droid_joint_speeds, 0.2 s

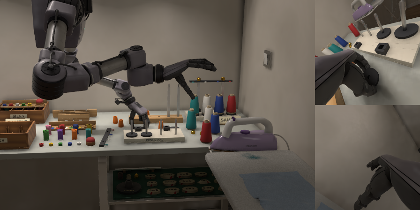R joints -15 57 134 154 44 -111, 506 -353 418, 80 -19 -57, 58 4 81, 96, tips 15 -12 123, 26 105 124, 5 106 125, -16 106 122, -40 102 103. L joints -19 28 90 55 -41 -45, 332 389 15, 1 0 -100, -87 50 -1, 52, tips 15 -11 124, 23 -79 126, 5 -77 126, -11 -40 66, -27 -38 59. Torso joints 714. Base. Camera 213 -1674 704, 10 96 -26, 99 -10 1

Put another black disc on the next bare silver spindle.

[0.00, 0.00, 0.00, 0.00, 0.00, 0.00, 0.00, 0.000, 0.000, 0.000, 0.000, 0.000, 0.000, 0.000, 0.000, 0.000, 0.000, 0.000, 0.000, 0.000, 0.000, 0.000, -0.10, 0.07, 0.24, -0.10, -0.05, 0.23, 0.47, 0.000, 0.012, 0.000, -0.006, 0.020, 0.000, 0.000, -0.010, 0.000, 0.000, 0.000, 0.000, 0.000, 0.000, 0.000, 0.000, 0.000, 0.000, 0.00]
